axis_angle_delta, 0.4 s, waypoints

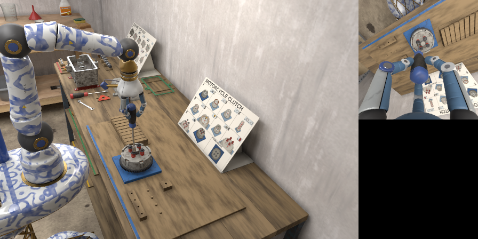R 387 -79 313, 4 1 -100, 89 45 4, 28, tips 0 -19 147, 20 13 150, -19 12 150. Base. Camera -36 -923 919, 51 66 -56, 82 -57 7

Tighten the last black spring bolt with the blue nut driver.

position: 0.4 0.2 -0.4; rotation: -0.01 0.06 -1.00 36.0; gripper: 1.3; thumb: 0.0 0.4 -0.1; index: -0.5 -0.4 -0.2; middle: 0.5 -0.4 -0.2
base: 0.0 0.0 0.0
